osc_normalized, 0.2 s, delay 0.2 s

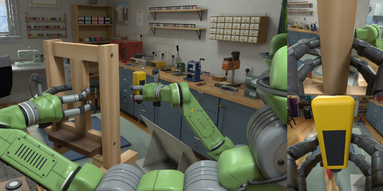R 587 -281 471, 83 -53 -17, -53 -85 0, 34, tips 18 -25 145, 18 25 145, -18 25 145, -18 -25 145. L 600 81 540, -17 -98 6, -98 17 -1, 42, tips 19 31 143, 18 -28 144, -18 -27 144, -18 31 145. Base. Camera 143 651 747, 40 -87 -28, -91 -42 2

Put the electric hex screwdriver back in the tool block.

[-0.002, -0.006, -0.001, 0.000, 0.000, 0.000, 0.69, 0.000, 0.000, 0.000, 0.000, 0.000, 0.000, 0.000, 0.000, 0.000, 0.000, 0.000, 0.000, -0.002, -0.007, 0.001, 0.000, 0.000, 0.000, 0.56, 0.000, 0.000, 0.000, 0.000, 0.000, 0.000, 0.000, 0.000, 0.000, 0.000, 0.000, 0.000, 0.000, 0.000, 0.000]
